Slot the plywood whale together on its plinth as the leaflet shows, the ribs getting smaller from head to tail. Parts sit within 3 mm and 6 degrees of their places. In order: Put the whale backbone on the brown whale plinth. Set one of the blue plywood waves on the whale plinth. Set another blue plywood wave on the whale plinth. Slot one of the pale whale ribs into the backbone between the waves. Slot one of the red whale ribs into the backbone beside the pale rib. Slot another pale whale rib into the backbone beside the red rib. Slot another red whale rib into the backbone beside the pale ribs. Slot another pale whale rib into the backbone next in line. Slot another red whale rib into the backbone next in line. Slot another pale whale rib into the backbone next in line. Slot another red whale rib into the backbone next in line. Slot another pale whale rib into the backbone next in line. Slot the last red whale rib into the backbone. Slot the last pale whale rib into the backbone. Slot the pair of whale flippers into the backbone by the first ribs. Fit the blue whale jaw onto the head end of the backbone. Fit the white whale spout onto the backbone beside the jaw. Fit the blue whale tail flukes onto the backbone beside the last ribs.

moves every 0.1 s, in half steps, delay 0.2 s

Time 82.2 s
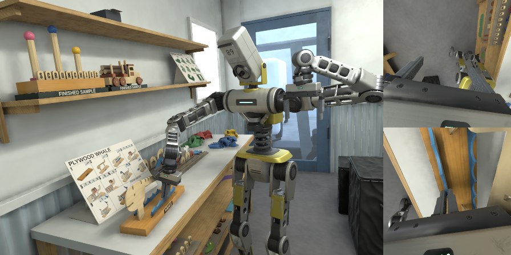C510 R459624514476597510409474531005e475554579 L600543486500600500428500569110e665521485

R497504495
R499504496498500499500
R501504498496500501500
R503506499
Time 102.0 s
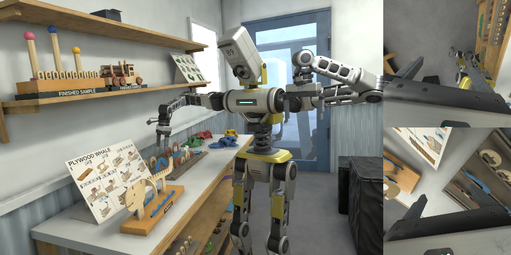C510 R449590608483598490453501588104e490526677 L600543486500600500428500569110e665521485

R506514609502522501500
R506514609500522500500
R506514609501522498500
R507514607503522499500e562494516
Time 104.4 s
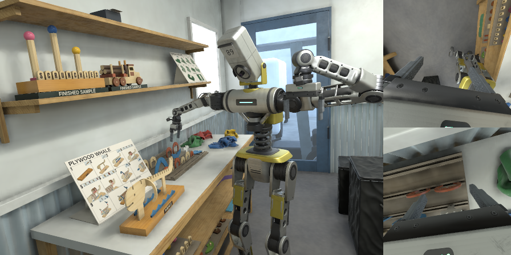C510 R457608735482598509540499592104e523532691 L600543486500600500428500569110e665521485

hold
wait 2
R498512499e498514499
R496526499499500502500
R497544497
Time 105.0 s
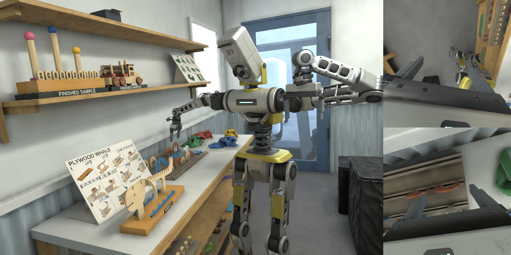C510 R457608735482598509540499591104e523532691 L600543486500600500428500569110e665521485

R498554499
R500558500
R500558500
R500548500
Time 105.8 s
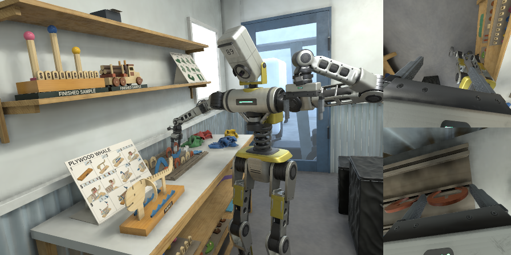C510 R456627735481598509540500591104e519545688 L600543486500600500428500569110e665521485

R500500500500500500460
R500500500500500500460
R500500500500500500460
R500500500500500500490
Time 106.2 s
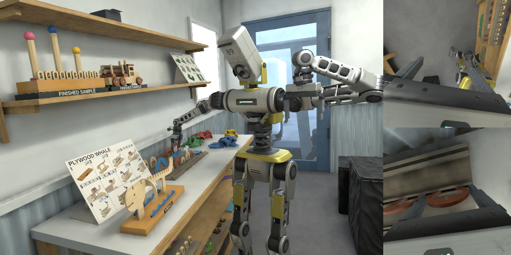C510 R456627734481598509540500592093e518545688 L600543486500600500428500569110e665521485

R500500500500500500490
R500500500500500500490
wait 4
R500484500
R500464500
R502440494
R501422485498496499500e528450511
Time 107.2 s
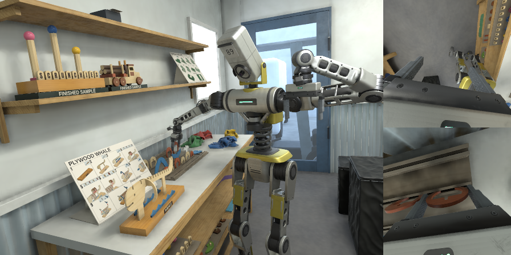C510 R456625734481598509540499591092e519544689 L600543486500600500428500569110e665521485

R498416461498492499500e541444509
R496422436500486500500
R495438412500482500500
R494458397498478499500
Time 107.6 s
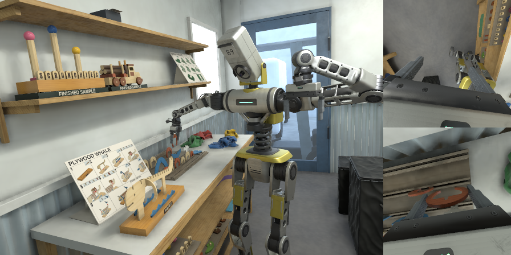C510 R456608729481598508537500593092e525534691 L600543486500600500428500569110e665521485

R494476391498478499500e523470499
R493486388498476499500e513478498
R493488386498476499500e505480497
R493488386500476500500e499482497
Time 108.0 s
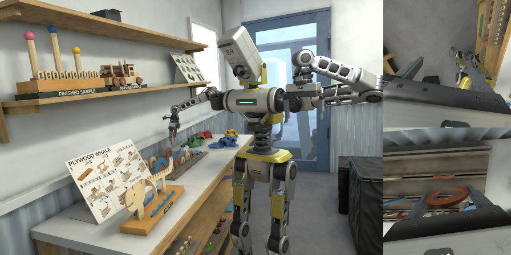C510 R455600707480598505521499598092e532523691 L600543486500600500428500569110e665521485

R493488388499476502500e492486498
R494490389498478499500e486486498
R495488387498478499500e478490497
R493488386498476499500e470494496
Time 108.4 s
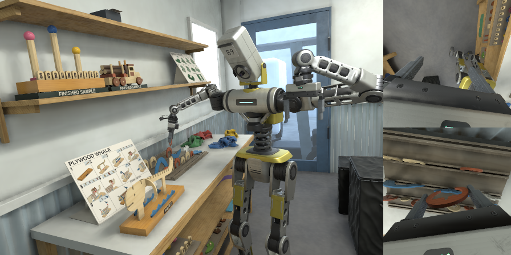C510 R453597682479598502503499600092e532519691 L600543486500600500428500569110e665521485

R493488388500476500500e460498495
R494488389500476500500e455506496
R494488389500476500500
R494488389498478499500
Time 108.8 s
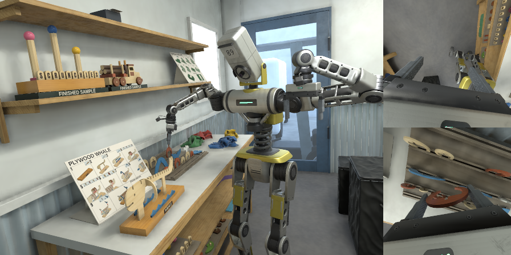C510 R452595657480598498486499599092e525517690 L600543486500600500428500569110e665521485

R494488389498478499500
R495488387500476500500
R495488387500476500500
R493488388500476500500
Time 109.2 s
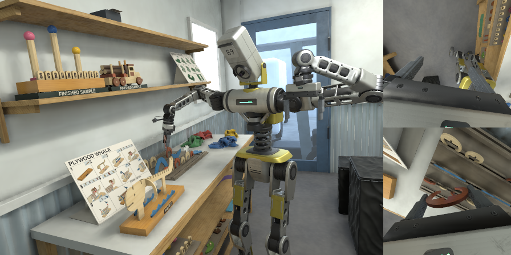C510 R451592633480598494469500595092e512519687 L600543486500600500428500569110e665521485

R494488389500476500500
R494488389500478500500
R494486389498478499500
R493486388498476499500
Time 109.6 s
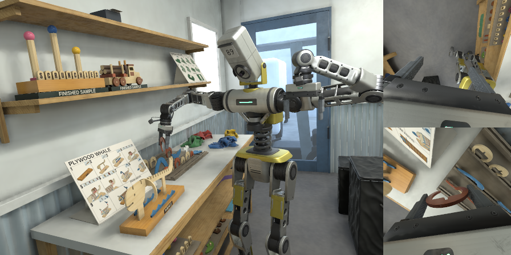C510 R450589609482598491452499588092e494524679 L600543486500600500428500569110e665521485

R494488389500476500500
R495488387500476500500
R495488387499476502500
R494488389499478502500e448516403
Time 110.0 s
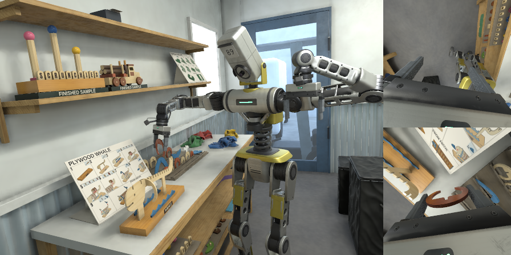C510 R449587584484598488438500578092e476531663 L600543486500600500428500569110e665521485

R494490389500478500500e457510402
R495490387500476500500
R495492387500476500500
R494492389497476501500
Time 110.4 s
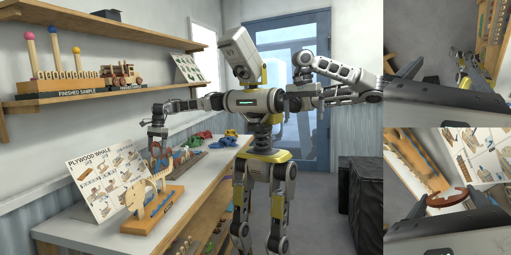C510 R447584560487598486425499566092e465536642 L600543486500600500428500569110e665521485

R496492389497478501500
R494492389499478502500
R495492387500476500500
R494494389500476500500
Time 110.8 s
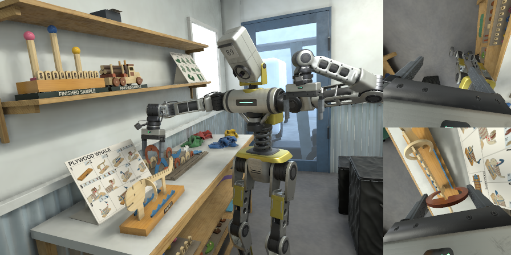C510 R446582535489598483415500552092e461538619 L600543486500600500428500569110e665521485

R495494399497478501500
R495496412497482501500
R495504437499488502500
R497514463499492502500
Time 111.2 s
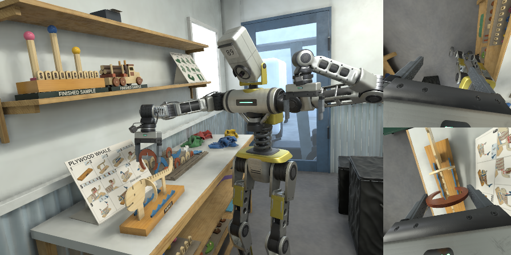C510 R446581513493598482407500537092e464537595 L600543486500600500428500569110e665521485

R496512486
hold
hold
R500502500
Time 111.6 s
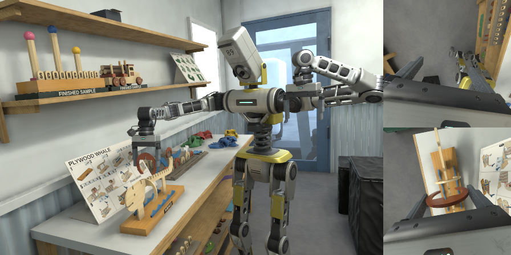C510 R445583505493598481405499532092e468536585 L600543486500600500428500569110e665521485

hold
hold
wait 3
R497512501
R497526501498502499500
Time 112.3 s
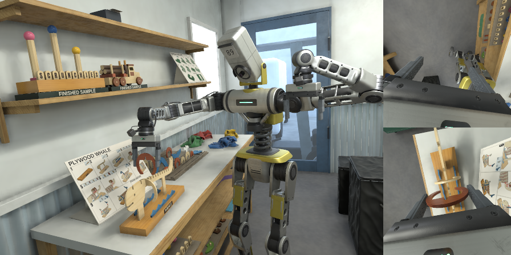C510 R445583505493598481405499532092e468537585 L600543486500600500428500569110e665521485

R497544501
R500554500
R500560500
R500558500
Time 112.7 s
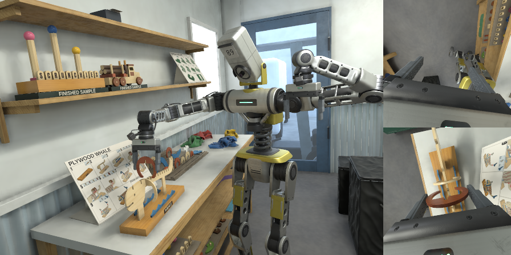C510 R445588506493598480406500533092e468539586 L600543486500600500428500569110e665521485

R500548500
R500536500
R500526500
R500524500
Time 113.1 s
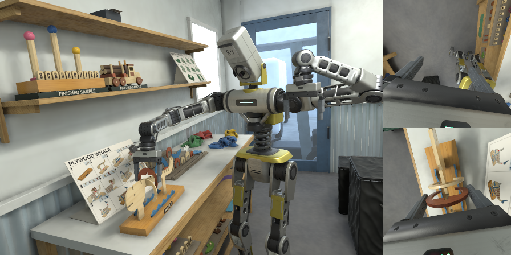C510 R445601506493598481406500533092e469545586 L600543486500600500428500569110e665521485

R500524500
R500524500
R500522500
R500518500
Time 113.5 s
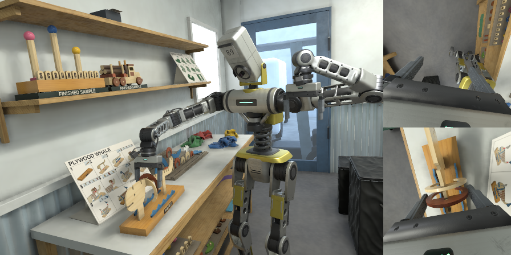C510 R445606506493598480406500533092e470547585 L600543486500600500428500569110e665521485

R500512500
R500504500
hold
hold
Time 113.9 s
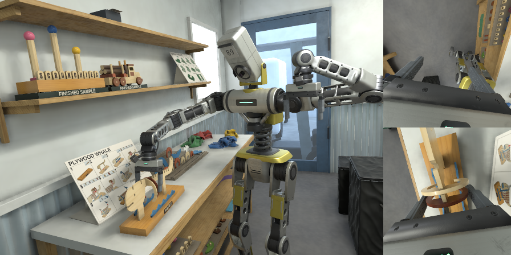C510 R445610506493598480406500533092e470549585 L600543486500600500428500569110e665521485

hold
R500500500500500500510
R500496500
R500482500
R500466500
R500442500
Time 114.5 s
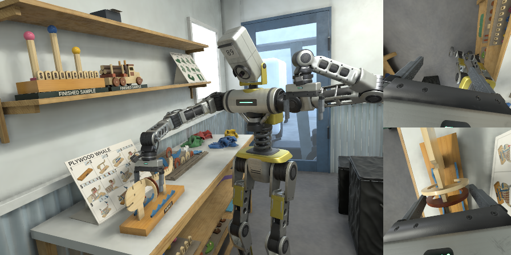C510 R445609506493598481406500533102e470549585 L600543486500600500428500569110e665521485

R500428506501502498495
R503436537501512498500
R507456574503524499500
R507480599505532497500
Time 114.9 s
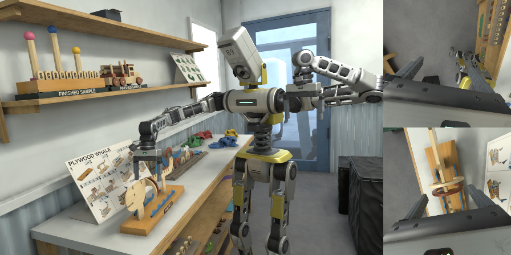C510 R445597507493598481406500535097e468544586 L600543486500600500428500569110e665521485

R509496608505536497500
R509504613506538496500
R507504612504538495500
R501506612504538495500
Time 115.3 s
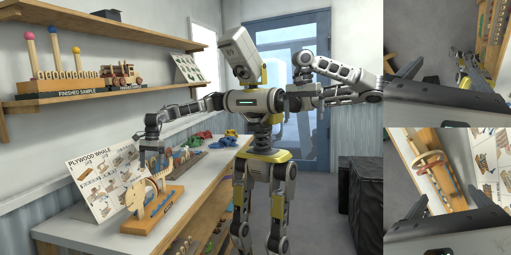C510 R447593528490598485417500556097e462542605 L600543486500600500428500569110e665521485

R495508610504538495500
R492508609504538495500
R488510608506538496500
R484508606504536495500
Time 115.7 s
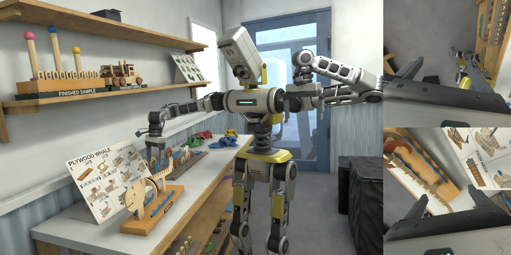C510 R446594552489599490436501577097e462542626 L600543486500600500428500569110e665521485

R481508603504536495500
R476508604504538495500
R473506603502538494500
R469506601501536496500
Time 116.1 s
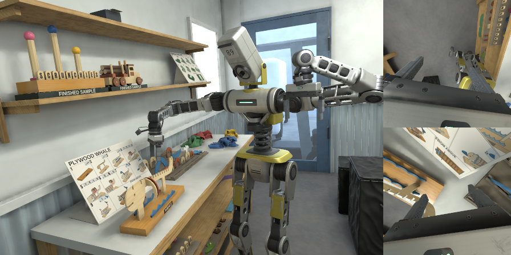C510 R443595575491599496460500592097e466539645 L600543486500600500428500569110e665521485

R465508600501536496500
R461510599502538494500
R458510596502538494500
R454516594501536496500
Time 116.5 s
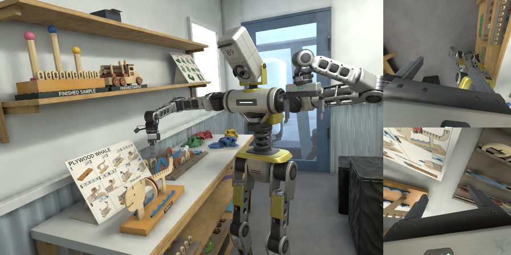C510 R435597597494600499487500599097e473535659 L600543486500600500428500569110e665521485

R452524594501536496500
R449532591499536496500
R448536586499534496500
R452536577501530496500
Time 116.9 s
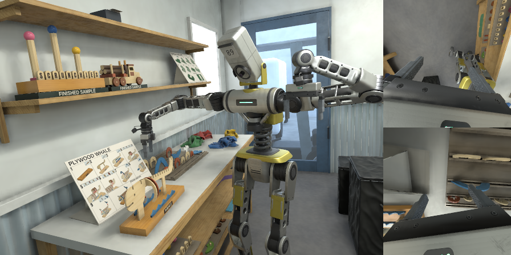C510 R425601617497600501515500599097e478532665 L600543486500600500428500569110e665521485

R457534566501526498500
R467528548501520498500
R479518533501514498500
R489508515500506500500
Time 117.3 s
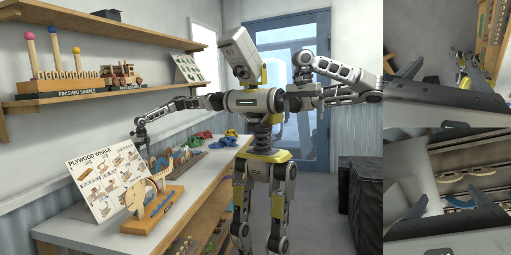C510 R415609633500600500536500593097e477533664 L600543486500600500428500569110e665521485

hold
R500500500
hold
hold
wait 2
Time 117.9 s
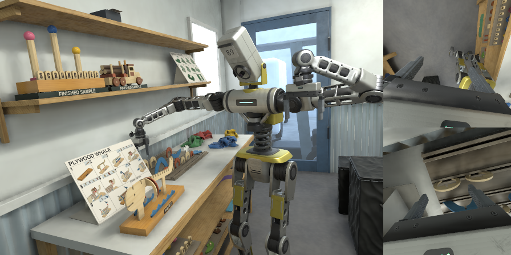C510 R413610636501600500540499592097e476534663 L600543486500600500428500569110e665521485

R500510500
R500524500499500502500
R498540499
R500550500
R500554500
R500552500
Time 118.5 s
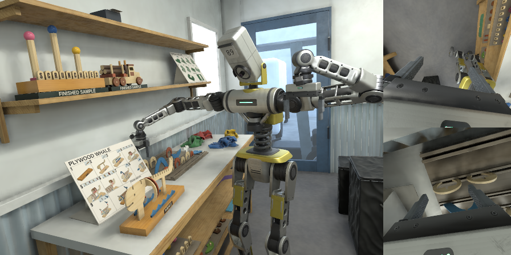C510 R413615636500600500540500592097e476535662 L600543486500600500428500569110e665521485

R500542500
R500530500e490504486
R500516500e494500492
hold
